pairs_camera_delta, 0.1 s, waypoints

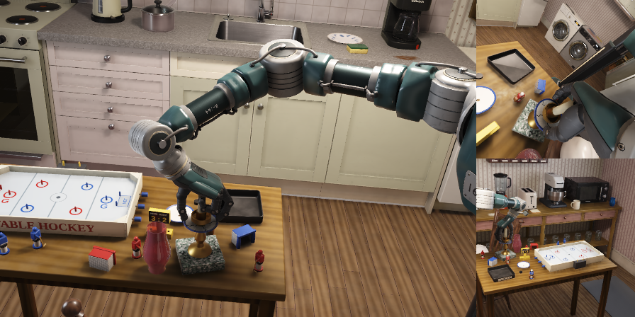R -78 119 1064, -8 86 51, 97 -5 23, 59, tips 15 10 124, 24 84 125, 7 84 125, -10 41 66, -22 39 59. Camera 770, 7 -86 -50

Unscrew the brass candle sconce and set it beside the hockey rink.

position x=+0 y=+0 z=+1 rotation rx=-0.9 ry=+14.2 rz=+8.6 grip=+1 thumb thumb_x=+0 thumb_y=+0 thumb_z=+0 index index_x=+0 index_y=+0 index_z=+0 middle middle_x=+0 middle_y=+0 middle_z=+0 ring ring_x=+0 ring_y=+0 ring_z=+0 little little_x=+0 little_y=+0 little_z=+0
